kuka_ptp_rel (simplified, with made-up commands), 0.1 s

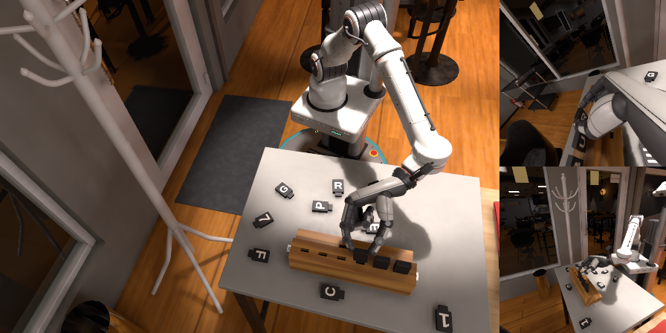R joints -51 30 87 -94 77 162, 693 412 1007, 82 28 -50, 29 -96 -7, 17, tips 20 40 176, 22 93 177, 9 65 88, -14 61 79, -31 60 72. Torso joints 408. Base. Camera 1116 496 1900, -44 -42 -79, -56 82 -13

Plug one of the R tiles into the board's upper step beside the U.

PTP_REL {A1 0.01, A2 0.05, A3 0.21, A4 -0.08, A5 -0.11, A6 0.30}
GRIP(1.9)
